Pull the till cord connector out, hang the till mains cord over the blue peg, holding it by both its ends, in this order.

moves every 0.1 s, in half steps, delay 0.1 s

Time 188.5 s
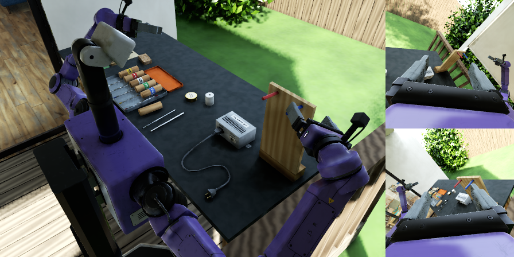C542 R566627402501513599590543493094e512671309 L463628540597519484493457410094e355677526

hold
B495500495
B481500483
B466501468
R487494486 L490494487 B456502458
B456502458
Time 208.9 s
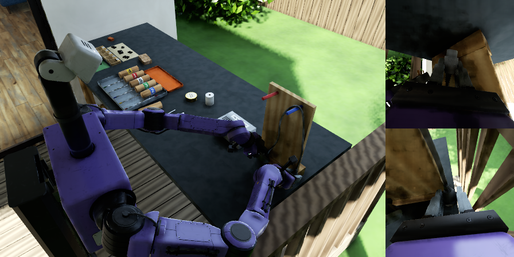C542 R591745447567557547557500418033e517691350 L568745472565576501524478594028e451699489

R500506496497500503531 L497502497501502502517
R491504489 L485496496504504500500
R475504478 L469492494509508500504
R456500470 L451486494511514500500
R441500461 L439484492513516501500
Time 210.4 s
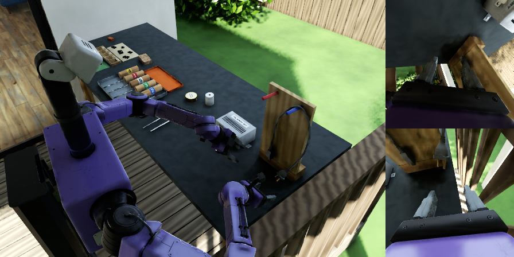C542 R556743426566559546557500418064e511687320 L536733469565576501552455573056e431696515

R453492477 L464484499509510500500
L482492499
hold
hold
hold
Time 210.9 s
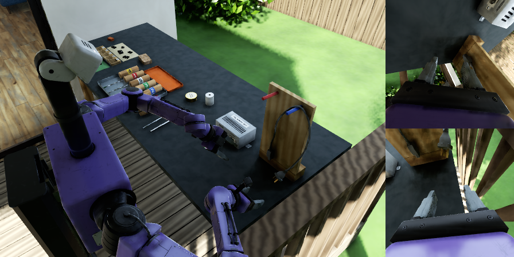C542 R546741421567559546557500418064e508686315 L529730468565576502557450565056e427694519

hold
hold
hold
hold
hold
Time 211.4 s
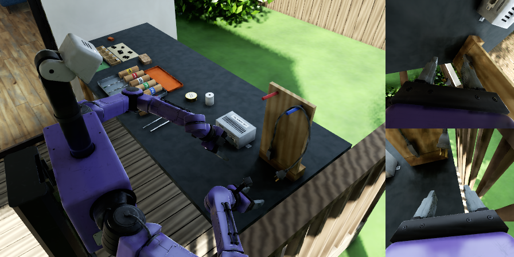C542 R546741421566559546557500418064e508686315 L529730468564576502557450565056e427694519

hold
hold
hold
hold
hold
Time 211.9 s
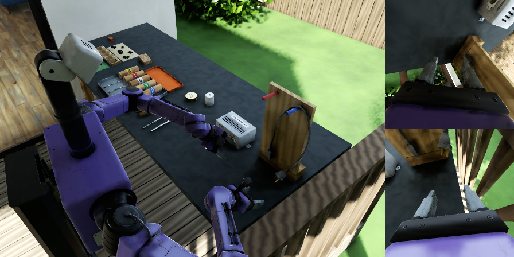C542 R546741421566559546557500418064e508686315 L529730468564576502557450565056e427694519

hold
hold
hold
hold
hold
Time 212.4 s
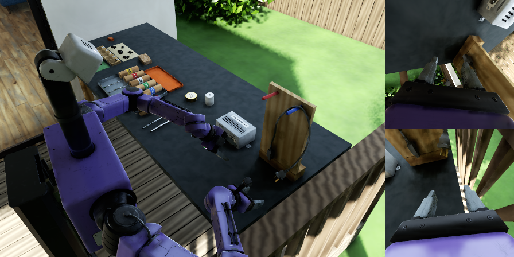C542 R546741421566559546557500418064e508686315 L529730468564576502557450565056e427694519

hold
hold
hold
hold
hold
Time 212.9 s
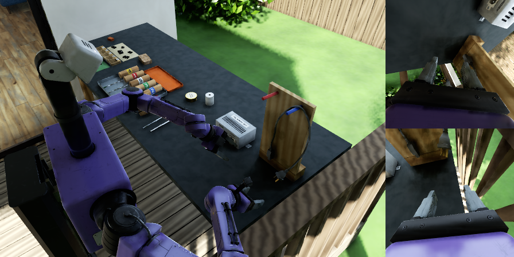C542 R546741421566559546557500418064e508686315 L529730468564576502557450565056e427694519

hold
hold
hold
hold
hold
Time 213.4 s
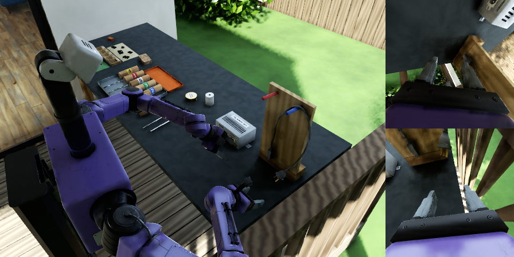C542 R546741421566559546557500418064e508686315 L529730468564576502557450565056e427694519

done
